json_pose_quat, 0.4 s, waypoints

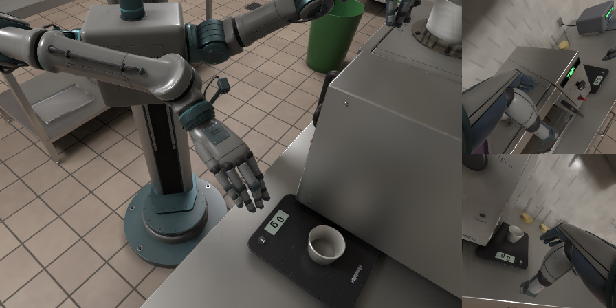R 572 208 1035, 25 24 -94, 83 44 34, 93, tips 15 -10 122, 21 103 119, 4 105 123, -12 106 120, -29 102 98. L 403 444 1276, 0 0 -100, -93 -36 0, 93, tips 15 10 122, 21 -103 119, 4 -105 123, -13 -106 119, -28 -102 98. Camera 915 125 1504, -66 11 -74, 15 99 2
{"right": {"position": [0.572, 0.208, 1.035], "rotation": [0.049, 0.499, 0.848, 0.169], "gripper": 0.093, "thumb": [0.015, -0.010, 0.122], "index": [0.021, 0.103, 0.119], "middle": [0.004, 0.105, 0.123], "ring": [-0.012, 0.106, 0.120], "little": [-0.029, 0.102, 0.098]}, "left": {"position": [0.403, 0.444, 1.276], "rotation": [0.000, 0.824, -0.566, 0.000], "gripper": 0.093, "thumb": [0.015, 0.010, 0.122], "index": [0.021, -0.103, 0.119], "middle": [0.004, -0.105, 0.123], "ring": [-0.013, -0.106, 0.119], "little": [-0.028, -0.102, 0.098]}}

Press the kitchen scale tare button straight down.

{"done": true}
